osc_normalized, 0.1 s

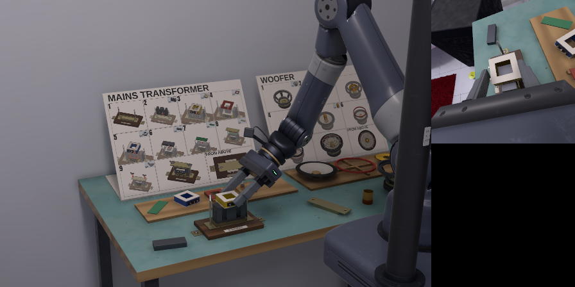R 408 260 82, -1 78 -63, 100 0 -1, 55. Base. Camera -784 857 689, 86 -40 -33, -42 -91 0

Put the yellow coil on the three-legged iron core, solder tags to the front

[0.000, 0.001, -0.013, 0.000, 0.000, 0.000, 0.17, 0.000, 0.000, 0.000]
